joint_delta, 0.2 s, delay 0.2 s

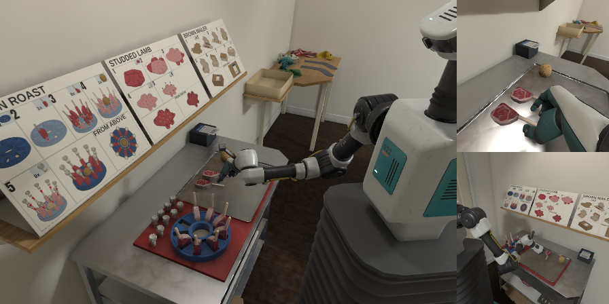R joints -6 31 93 -11 -73 126, 403 -524 77, 53 -5 -85, -25 -96 -9, 18, tips 15 24 125, 15 70 126, 7 44 74, -10 40 66, -21 39 59. Torso joints 444. Base. Camera 507 515 884, -11 -83 -54, -99 11 3

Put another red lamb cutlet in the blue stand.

R503483458472537531499t500499500i500500500m500500500r500500500l500500500 B500500500
